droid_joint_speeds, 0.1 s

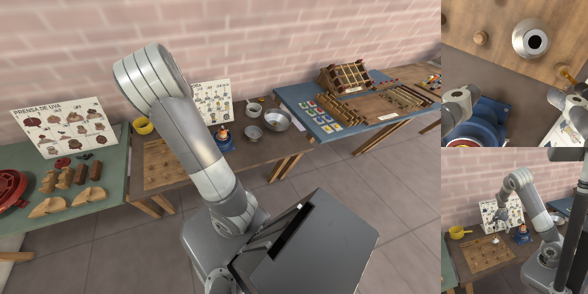R joints -15 28 -39 110 8 57 -47, 547 -144 141, 2 -1 -100, 100 -6 2, 81, tips 0 -54 176, 30 122 159, 0 51 178, -30 125 157. Torso joints 699. Base. Camera -4 108 792, 45 -39 -80, -65 -76 0

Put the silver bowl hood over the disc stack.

[-0.15, 0.21, 0.14, -0.11, 0.13, -0.11, 0.23, 0.46, 0.000, 0.000, 0.000, 0.000, 0.000, 0.000, 0.000, 0.000, 0.000, 0.000, 0.000, 0.000, 0.000, 0.000, 0.000, 0.00]
